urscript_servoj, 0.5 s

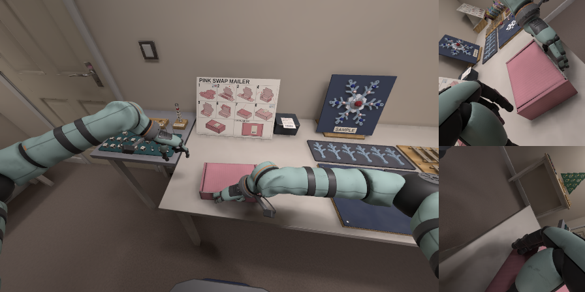R joints 75 46 -78 115 79 -52 1, 415 6 36, 24 1 -97, -12 99 -2, 81, tips 13 -11 103, 17 89 104, 4 90 105. L joints 63 71 -45 106 123 -74 -10, 500 200 152, 0 0 -100, -29 96 0, 38, tips 13 -5 104, 12 -75 105, 5 -37 62. Torso joints 198. Base. Camera 176 10 541, 71 8 -70, 10 -99 -2
servoj([1.3121, 0.8013, -1.3591, 2.0152, 1.3708, -0.9018, 0.0185]) # right
rq_move(0) # right
set_thumb([0.013, -0.011, 0.103]) # right
set_index([0.017, 0.089, 0.104]) # right
set_middle([0.004, 0.090, 0.105]) # right
servoj([1.0945, 1.2467, -0.7849, 1.8440, 2.1543, -1.2932, -0.1723]) # left
rq_move(133) # left
set_thumb([0.013, -0.005, 0.104]) # left
set_index([0.012, -0.075, 0.105]) # left
set_middle([0.005, -0.037, 0.062]) # left
set_torso([0.198])
set_base([0.000, 0.000, 0.0000])

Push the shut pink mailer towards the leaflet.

servoj([1.3559, 0.7595, -1.3439, 1.7841, 1.5593, -0.8586, -0.2161]) # right
set_thumb([0.012, -0.010, 0.103]) # right
set_index([0.018, 0.089, 0.104]) # right
set_middle([0.003, 0.089, 0.106]) # right
rq_move(134) # left
set_thumb([0.013, -0.005, 0.105]) # left
set_index([0.013, -0.074, 0.105]) # left
set_middle([0.005, -0.037, 0.063]) # left
set_base([0.000, 0.000, -0.0002])
